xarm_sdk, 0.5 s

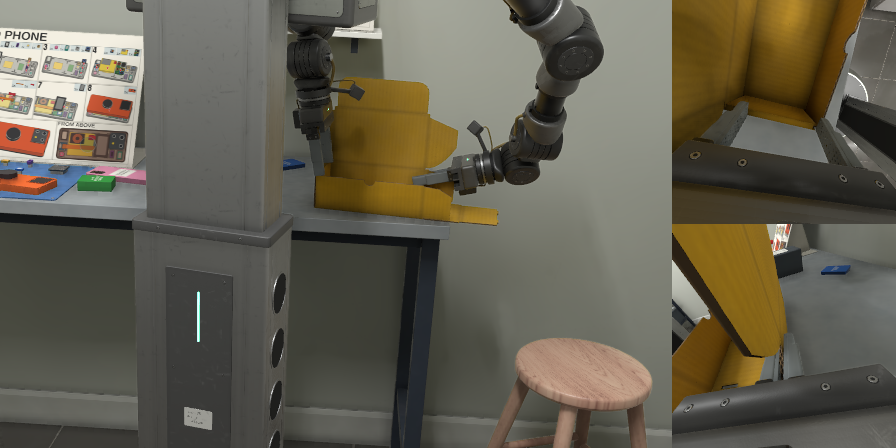R 445 -224 47, -7 96 -28, 100 7 0, 3. L 357 -41 83, 4 -18 -98, -100 -9 -3, 90. Base. Camera -1236 -452 495, 92 22 -31, 25 -97 5
right.set_servo_cartesian([444.9, -223.8, 47.2, 180.0, -73.9, 94.3])
right.set_gripper_position(21)
left.set_servo_cartesian([356.5, -41.1, 83.4, -178.4, -10.4, -85.2])
left.set_gripper_position(694)
base.move(0.0, 0.0, 0.0)

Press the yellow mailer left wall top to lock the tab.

right.set_servo_cartesian([445.9, -224.4, 46.1, 180.7, -73.8, 93.9])
right.set_gripper_position(0)
left.set_servo_cartesian([324.1, -79.5, 68.7, -180.0, -21.7, -85.1])
left.set_gripper_position(702)
base.move(0.1, 0.0, 0.0)
